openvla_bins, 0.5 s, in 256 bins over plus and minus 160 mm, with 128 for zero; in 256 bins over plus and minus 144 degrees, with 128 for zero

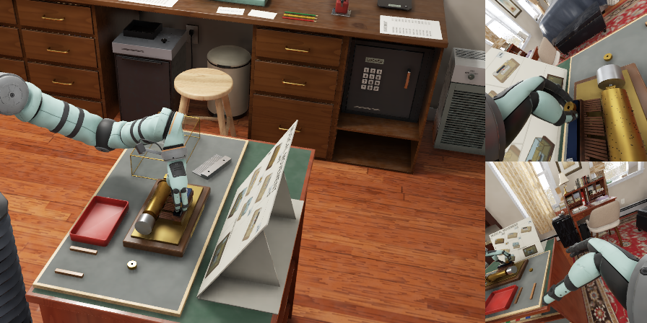R -562 219 1173, 48 -10 87, 80 45 -39, 81, tips 13 -10 103, 18 89 104, 3 90 105. L -165 109 1544, -4 81 59, -38 -56 74, 15, tips 12 -25 104, 18 -53 105, 3 -53 106. Base. Camera 1894, 4 -81 -58

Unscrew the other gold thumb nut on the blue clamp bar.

128 128 128 128 128 128 255 128 128 128 128 128 128 128 128 128 129 128 128 130 86 98 1 128 128 128 128 128 128 128 128 128 128 128 128
